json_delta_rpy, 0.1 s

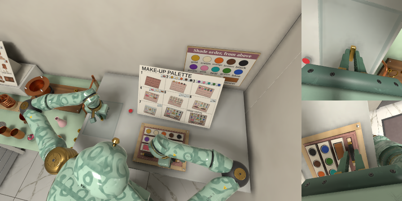R 391 -136 49, 11 -22 -97, -95 -30 -4, 16. L 414 308 42, 0 0 -100, -33 95 0, 13. Base. Camera 192 -190 935, 43 29 -86, 49 -87 -5

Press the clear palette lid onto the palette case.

{"right": {"position": {"x": -0.8, "y": -0.1, "z": 1.2}}, "left": {"position": {"x": -0.2, "y": 0.1, "z": 4.6}, "rotation": {"roll": 0.1, "pitch": 0.1, "yaw": 0.0}, "grip": 0.06}}
